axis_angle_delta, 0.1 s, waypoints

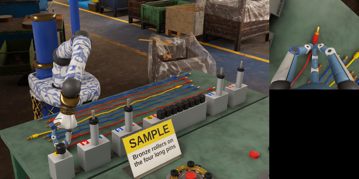R 604 -289 26, 0 -27 -96, -100 1 -1, 0, tips 0 -11 147, 6 4 148, -2 4 144. Base. Camera 1664 -714 764, -73 55 -40, 60 80 -1

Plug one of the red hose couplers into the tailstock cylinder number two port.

position: 0.4 1.0 3.4; rotation: -0.05 0.92 0.39 0.2; gripper: 5.0; thumb: 0.0 3.4 -2.5; index: -3.9 -2.2 -4.2; middle: 3.0 -2.0 -3.2
base: 0.0 0.0 0.0
